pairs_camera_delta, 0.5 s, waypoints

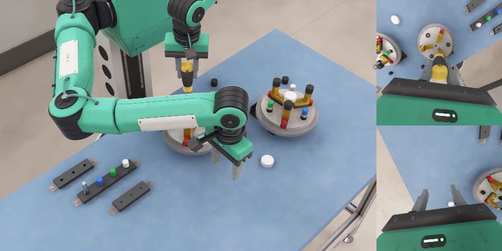R 92 100 1105, 1 66 75, -66 -56 51, 56. L -2 -143 1237, 1 66 75, -100 -4 5, 32. Base. Camera 1116, 0 -66 -75

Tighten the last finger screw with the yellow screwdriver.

R: position x=+0 y=-1 z=+0 | L: position x=+0 y=-13 z=+12 rotation rx=-0.7 ry=-33.3 rz=-38.0 grip=-32 | base forward=+0 left=+0 turn_left=+0.0
